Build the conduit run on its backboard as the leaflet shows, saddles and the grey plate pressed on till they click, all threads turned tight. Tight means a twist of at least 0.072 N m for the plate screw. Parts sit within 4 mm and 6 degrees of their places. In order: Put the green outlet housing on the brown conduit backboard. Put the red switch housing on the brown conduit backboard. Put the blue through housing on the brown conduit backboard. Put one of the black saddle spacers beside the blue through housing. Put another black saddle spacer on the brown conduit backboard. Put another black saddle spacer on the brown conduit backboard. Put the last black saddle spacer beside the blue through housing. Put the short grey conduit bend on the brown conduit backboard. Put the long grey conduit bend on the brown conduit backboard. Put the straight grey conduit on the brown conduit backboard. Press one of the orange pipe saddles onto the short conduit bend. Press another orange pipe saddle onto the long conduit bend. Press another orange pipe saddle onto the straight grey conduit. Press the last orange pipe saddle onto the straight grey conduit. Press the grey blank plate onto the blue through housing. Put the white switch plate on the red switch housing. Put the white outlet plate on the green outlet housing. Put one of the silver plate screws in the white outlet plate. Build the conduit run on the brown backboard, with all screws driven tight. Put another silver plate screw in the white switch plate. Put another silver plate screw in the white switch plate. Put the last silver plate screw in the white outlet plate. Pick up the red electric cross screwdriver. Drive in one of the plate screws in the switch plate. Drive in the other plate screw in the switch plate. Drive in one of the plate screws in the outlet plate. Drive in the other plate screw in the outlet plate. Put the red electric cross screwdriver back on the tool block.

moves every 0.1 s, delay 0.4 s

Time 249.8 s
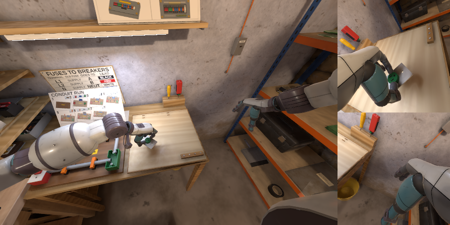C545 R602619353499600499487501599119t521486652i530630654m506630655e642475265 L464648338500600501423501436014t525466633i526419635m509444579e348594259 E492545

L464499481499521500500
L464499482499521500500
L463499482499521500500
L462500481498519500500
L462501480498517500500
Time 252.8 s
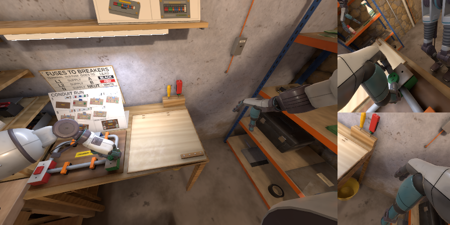C545 R602618353499600499487501599119t521486652i530630654m506630655e642474265 L422650315506600503401506508015t525467634i526419635m509444578e331571231 E492545

L503503501
hold
hold
hold
hold
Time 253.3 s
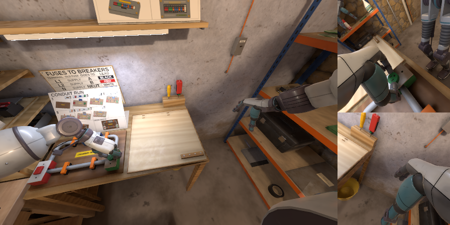C545 R602618353500600499487501599119t521486652i530630654m506630655e642474265 L421651315500600500400500508015t525467634i526419635m509444578e332572234 E492545

hold
Lt500498499i501504499
Lt499500500i500501500
Lt500501500i500499500
hold
Lt500501499i500499499
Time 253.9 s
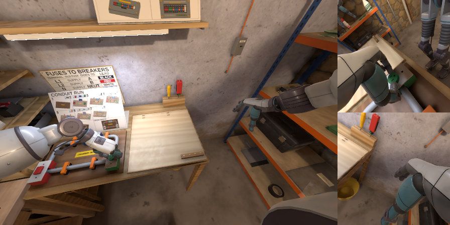C545 R602618353499600499487501599119t521486652i530630654m506630655e642474265 L421651315499600500400499508015t525467634i526419635m509444578e332572234 E492545

Lt500502500
Lt500505500i499495500m500500501
Lt500507500i499492500m500501507
Lt500504499i499494500m500500508
Lt500500499i500498500m500500507
L500496500m500500507
L500489500t500499500m500501506
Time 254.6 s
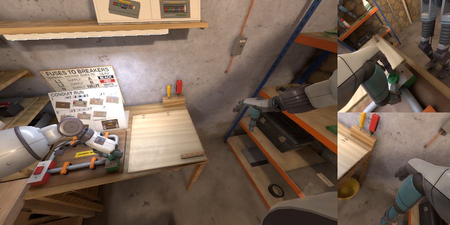C545 R602618353499600499487501599119t521486652i530630654m506630655e642474265 L421651315499600500400499508020t524471634i526416635m509444578e332572234 E492545

L500485500m500501505
L500485500
L500489499
L500494500m500500501
hold
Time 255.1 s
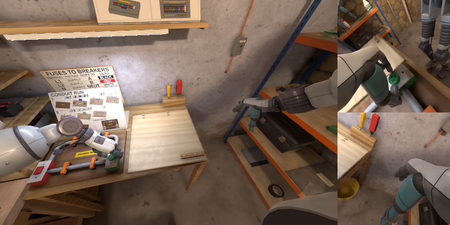C545 R602618353499600499487501599119t521486652i530630654m506630655e642474265 L421649315499600500400499508025t524473633i525410635m509445590e332572234 E492545

hold
hold
L512499502t500497500i500503500
L526500503501501500500t500493500i501507500
L542501505502503500500t500490500i501510500
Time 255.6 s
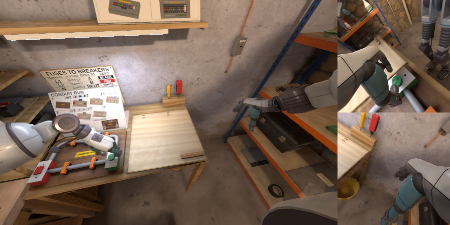C545 R602618353499600499487501599119t521486652i530630654m506630655e642474265 L421645315499600500400499508025t524473633i525410635m509446593e331570233 E492545

L551501506503504500500t500490500i501510500e513519532
L558500506504505499500t500493500i500505500e517521537
L559500506504505499500t500501500i500501500e520522538
L559501505504505499500t500503499i500504499m500500499e523524539
L558501506504505499500t500505500i500501500m500499500e525524540
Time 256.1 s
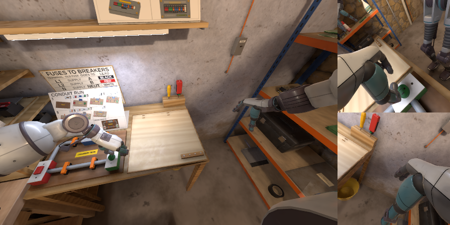C545 R602618353500600499487501599119t521486652i530630654m506630655e642474265 L433645317499600501401499510013t524466633i526419635m509446593e334574239 E492545

L558502506504505499500t500499500i500501500e528524540
L558501506504505498500t500496500m500500501e531523540
L558500506504505498500
L558501506504505498500t500499499i500502499
L559501506504505499500t500495498i501507498m500500497
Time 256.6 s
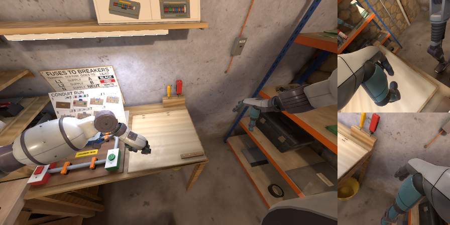C545 R602619353500600499487501599119t521486652i530630654m506630655e642474265 L462646320500600508402499519010t524465633i526424635m509446592e344586259 E492545

L558501506504505499500t500498500i500500501m500500499
L558502506504505498500t500496499i500502499m500500499
L557504507505505498500t500501501i499496501m500500502e543514532
L556510506504505498500t500501501m500500501e544514528
L551515505504504498500e541515522
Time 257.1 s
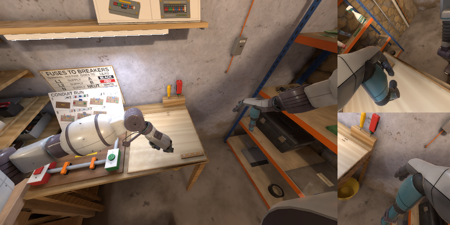C545 R602618353500600499487501599119t521486652i530630654m506630655e641474265 L492646323503599513404499528002t524460632i527427634m509446592e363597279 E492545

L536519503
L519519502502501499500
L506512501
hold
hold
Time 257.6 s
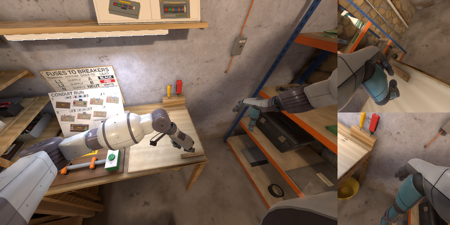C545 R602619353500600499487501599119t521486652i530630654m506630655e641474265 L520651326506598519406499535004t524459633i526424635m509446593e385605295 E492545

hold
L500501501
L498504496
L495508488
L493514485
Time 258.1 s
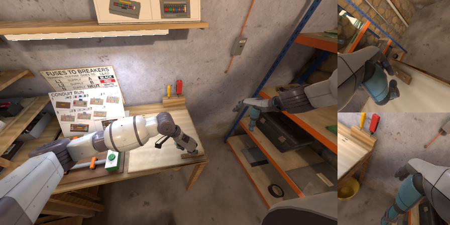C545 R602618353500600499487501599119t521486652i530630654m506630655e642475265 L523655327507598520406500535004t524459633i526424635m509446593e390608296 E492545

L495517489
L498515495
hold
hold
hold
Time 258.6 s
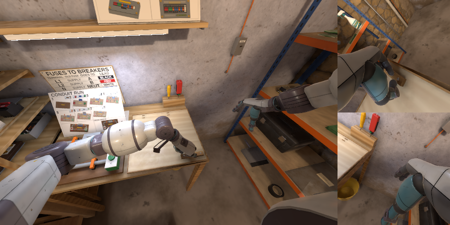C545 R602619353499600499487501599119t521486652i530630654m506630655e642475265 L521659323507598520406499535004t524459633i526424635m509446593e387610293 E492545

Li500499501
R500500500 Lt500498500i500500501
Lt500495500i500504501
hold
Lt500496500i500504501
L499502501t500497500i501504500
Lt500497500i501504500
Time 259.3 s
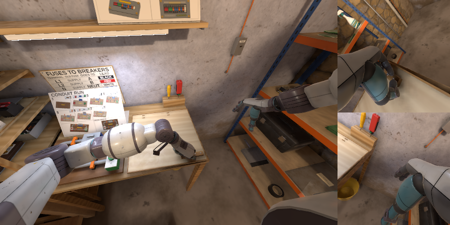C545 R602619353499600499487501599119t521486652i530630654m506630655e642475265 L521662322507598520406500535004t524459633i527424634m509446593e387612291 E492545

Lt500497500i501504501
Lt500501500i500499501
Lt500499498i500501499m500500499
L499501501t500497498i500503498m500501496
L499498500
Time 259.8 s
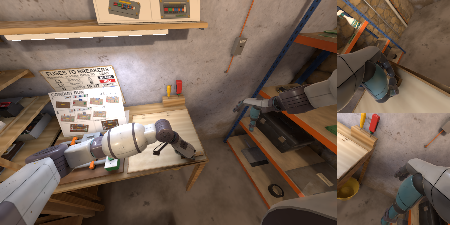C545 R602619353499600499487501599119t521486652i530630654m506630655e642475265 L521662322507598520406500535000t524453633i528430635m509446593e387612291 E492545

L499494500m500500496
L500490500m500500496
L500489501t501496498m500500496
L500491500m500500496
L500495500m500500496
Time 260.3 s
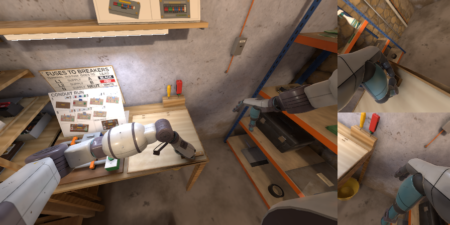C545 R602619353499600499487501599119t521486652i530630654m506630655e642475265 L521662322507598520406500535000t524453633i527430635m509446590e387612291 E492545

L500498500
Lm500500496
hold
hold
L500492500m500498499
